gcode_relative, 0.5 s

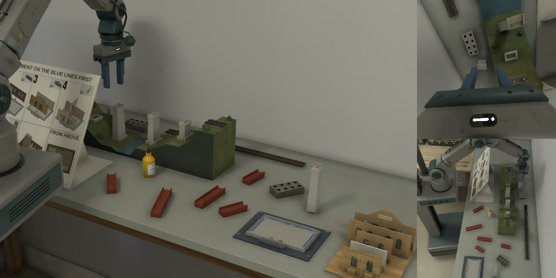R 671 -21 156, -1 -1 -100, -92 38 1, 44. Camera -1038 -855 788, 88 27 -40, 30 -95 2

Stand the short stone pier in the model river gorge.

G91 G1 X24.1 Y17.1 Z-50.8 A0.0 B-0.1 C-2.4 S44.1
